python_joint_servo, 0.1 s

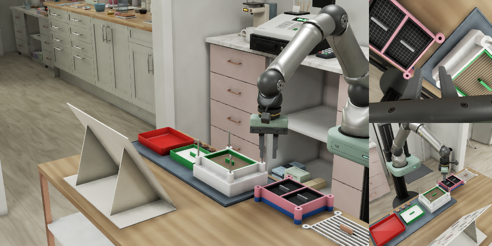R joints -8 35 3 85 -2 60 -34, 611 104 140, 0 0 -100, 72 -70 0, 26. Torso joints 467. Base. Camera 1656 1224 771, -52 -79 -33, -83 56 -2
arm.servo_j([-0.139, 0.608, 0.058, 1.478, -0.034, 1.054, -0.595])
arm.gripper.move(0.026)
torso.move(0.467)
base.move(0.000, 0.000, 0.000)

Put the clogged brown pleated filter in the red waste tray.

arm.servo_j([-0.006, 0.622, 0.129, 1.417, -0.080, 1.107, -0.983])
